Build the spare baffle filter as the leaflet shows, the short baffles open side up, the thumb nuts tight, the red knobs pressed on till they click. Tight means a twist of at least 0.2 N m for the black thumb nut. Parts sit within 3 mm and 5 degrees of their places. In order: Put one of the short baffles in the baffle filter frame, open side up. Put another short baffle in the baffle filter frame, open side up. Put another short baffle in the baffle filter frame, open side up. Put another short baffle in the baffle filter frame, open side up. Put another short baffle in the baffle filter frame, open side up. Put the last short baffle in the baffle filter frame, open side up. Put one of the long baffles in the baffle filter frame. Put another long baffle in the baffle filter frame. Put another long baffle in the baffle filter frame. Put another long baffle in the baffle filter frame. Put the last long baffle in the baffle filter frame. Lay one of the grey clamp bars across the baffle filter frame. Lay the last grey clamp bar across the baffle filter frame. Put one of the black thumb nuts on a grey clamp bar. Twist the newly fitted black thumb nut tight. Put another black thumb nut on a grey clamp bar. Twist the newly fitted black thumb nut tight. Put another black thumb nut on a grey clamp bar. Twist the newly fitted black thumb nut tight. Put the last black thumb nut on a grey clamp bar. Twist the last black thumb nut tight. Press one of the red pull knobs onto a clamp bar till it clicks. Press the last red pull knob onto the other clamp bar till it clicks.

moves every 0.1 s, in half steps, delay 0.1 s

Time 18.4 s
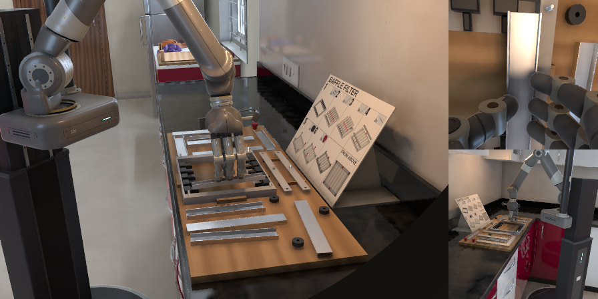C521 R496620535507598480518479404010t500482676i530516678m500516679r470516678e432475561

R499510499500502497500
R497506500500502500500
R496504499500500503500
R499506499499500504500
R501508499499500504500
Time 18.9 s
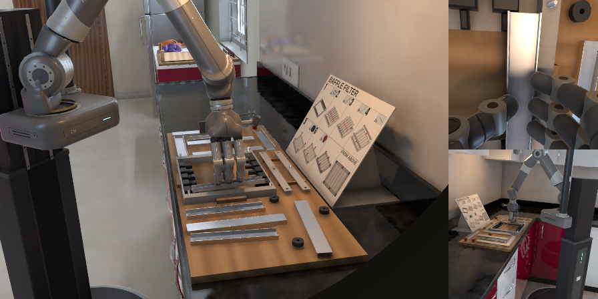C521 R496623535506598480517479404010t500482676i530516678m500516679r470516678e434476562

R504510499499500504500
R503510497
R501510499
R500510500
R500506500
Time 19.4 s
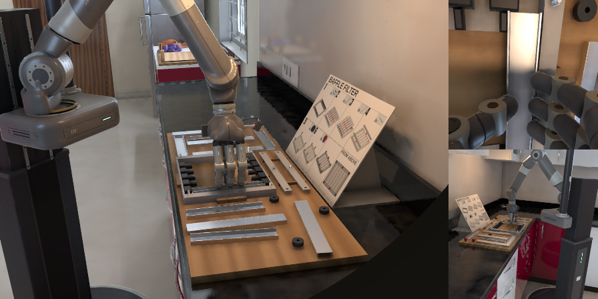C521 R496626534504598479517479404010t500482676i530516678m500516679r470516678e436478562

hold
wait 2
Rt500507497i500497498m500497498r500497498
Rt500501499i500500499m500500499r500500499
R500500500t500497500i500503500m500503500r500503500
Ri500503500m500503500r500503500
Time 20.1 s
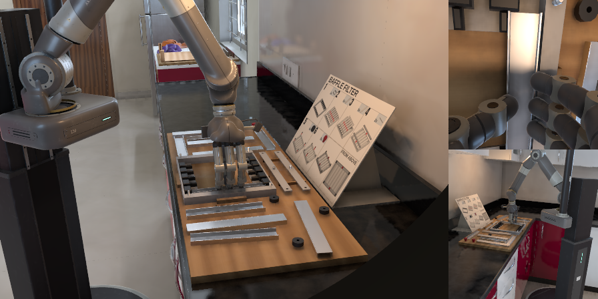C521 R496626534504598479517479404010t500482676i530516678m500516678r470516678e437479562

Rt500496500
Rt500498500
hold
R500498500
R500488500
R500474497
